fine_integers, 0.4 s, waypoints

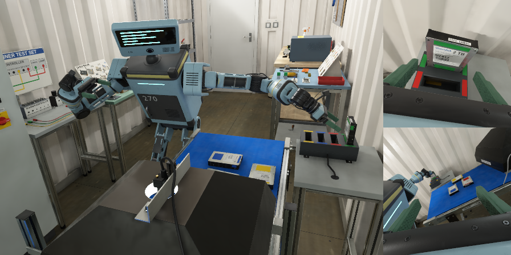R 429 -129 348, 2 99 -12, 96 -5 -28, 110. L 131 953 149, 0 82 -57, 100 0 0, 110. Base. Camera 1454 764 667, -85 -35 -39, -36 93 -6
42930,-12897,34810,-14467,-10577,-9605,11000,13100,95337,14933,-16442,-16388,-8543,11000,0,0,0

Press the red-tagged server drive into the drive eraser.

42943,-12899,34804,-14470,-10575,-9606,11000,13090,92811,16274,-16450,-16403,-8513,11000,0,2,1
